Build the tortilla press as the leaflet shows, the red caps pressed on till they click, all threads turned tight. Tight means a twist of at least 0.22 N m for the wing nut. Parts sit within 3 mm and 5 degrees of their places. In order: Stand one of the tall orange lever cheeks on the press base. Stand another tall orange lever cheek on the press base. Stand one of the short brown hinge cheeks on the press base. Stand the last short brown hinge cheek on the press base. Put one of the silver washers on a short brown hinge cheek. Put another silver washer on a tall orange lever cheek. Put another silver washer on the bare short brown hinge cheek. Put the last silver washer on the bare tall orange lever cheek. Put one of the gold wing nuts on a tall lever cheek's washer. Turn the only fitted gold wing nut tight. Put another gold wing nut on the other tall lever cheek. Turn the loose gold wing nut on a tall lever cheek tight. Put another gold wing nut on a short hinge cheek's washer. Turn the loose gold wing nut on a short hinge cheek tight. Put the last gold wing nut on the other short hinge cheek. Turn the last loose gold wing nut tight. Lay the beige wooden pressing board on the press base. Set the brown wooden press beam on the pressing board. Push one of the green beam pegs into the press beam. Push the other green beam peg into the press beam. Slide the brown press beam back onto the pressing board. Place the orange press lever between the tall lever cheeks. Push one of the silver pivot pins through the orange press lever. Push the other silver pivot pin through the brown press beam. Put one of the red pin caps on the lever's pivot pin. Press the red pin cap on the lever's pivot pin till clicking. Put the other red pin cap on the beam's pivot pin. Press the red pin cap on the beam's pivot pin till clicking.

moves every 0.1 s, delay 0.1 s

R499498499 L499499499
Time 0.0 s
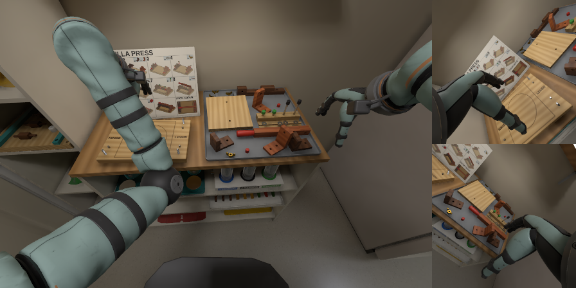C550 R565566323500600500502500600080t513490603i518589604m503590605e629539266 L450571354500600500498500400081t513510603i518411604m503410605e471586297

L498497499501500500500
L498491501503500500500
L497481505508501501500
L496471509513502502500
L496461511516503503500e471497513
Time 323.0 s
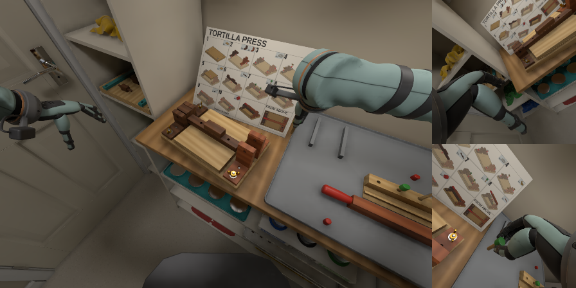C552 R553581337500600499559500581010t513528604i520552605m506550605e612542290 L418581328500600501463501407081t513510603i520412605m505410605e371524244

R444502521500494501500
R444503521500494501500
R444505521501494501500
R444507520501494502500e448519517
R445507520501494502500e446522513
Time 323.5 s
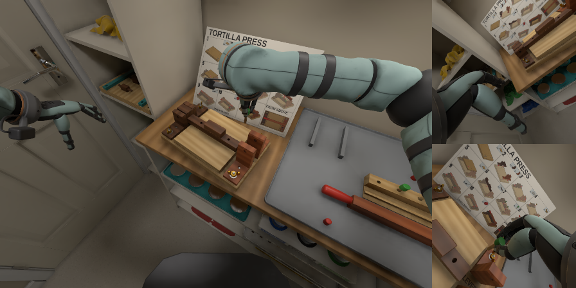C552 R521583349501600499550500587010t513528604i520552605m506550605e584541306 L418581328500600501463501407081t513510603i520412605m505410605e371524244

R446508521501495501500e447520507
R446509521501495501500
R450511519501494502500
R468518513
R486522506502498501500
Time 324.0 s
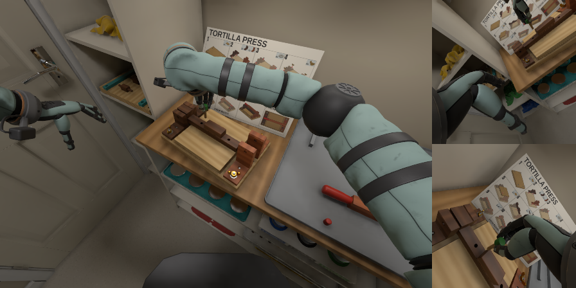C552 R491589360501600498541501591010t513528604i520552605m506550605e553550310 L419582328500600501463501407081t513510603i520412605m505410605e371524244

R498515502
hold
R503500500
hold
hold
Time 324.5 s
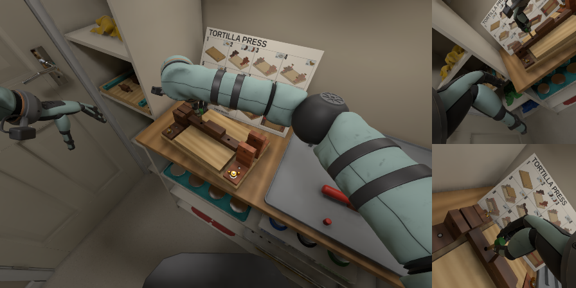C552 R489595361500600500540500592010t513528604i520552605m506550605e548554309 L419581328500600501463501407081t513510603i520412605m505410605e371524244

R501500498502500501500
R501502498504500502500
R502502498
R502502499t502514495i499491497
R501502499501500500500
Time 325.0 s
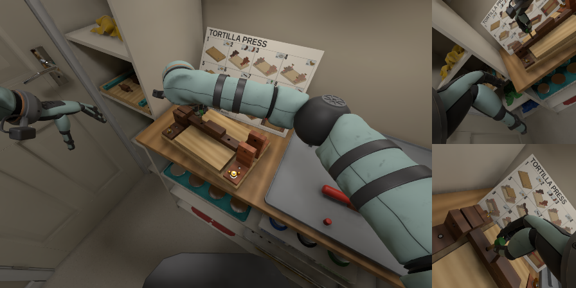C552 R489596361499600504540497592010t513528604i520552605m506550605e550555309 L419582328500600501463501407081t513510603i520412605m505410605e371524244

R501501499
R501501499
R501502498
R501502498
R501502499
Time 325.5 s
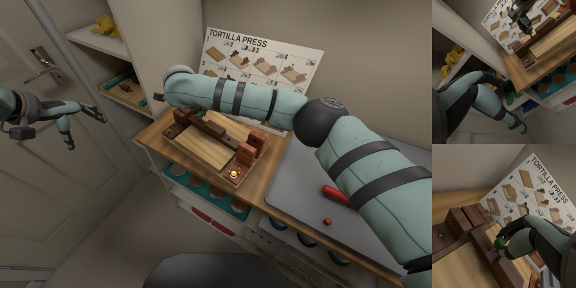C552 R489598361499600504540496592010t513529604i521552605m506550605e550556309 L419582328500600501463501407081t513510603i520412605m505410605e371524244

R501503499
R501504498
R501504498
R501503499
R501503499
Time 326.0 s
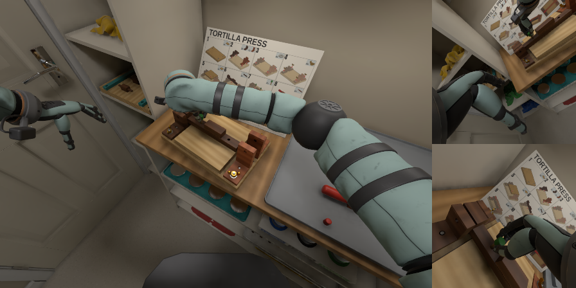C552 R489601361499600504540497592010t513528604i521552605m506550605e550558309 L419582328501600501463501407081t513510603i520412605m505410605e371524244

R501502499
R501501499
R501501498
R501502498
R501502499
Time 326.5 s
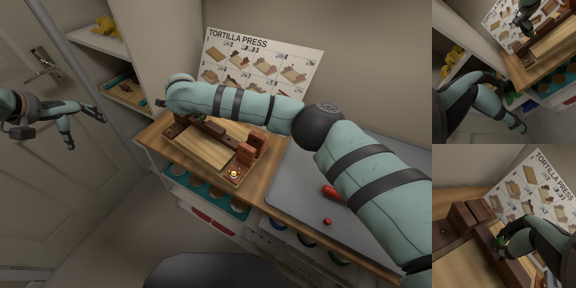C552 R489603361499600504540497592010t513528604i521552605m506550605e550559309 L419582328500600501463501407081t513510603i520412605m505410605e371524244

R501503499
R501503499
R501503499
R501503499
R501502499
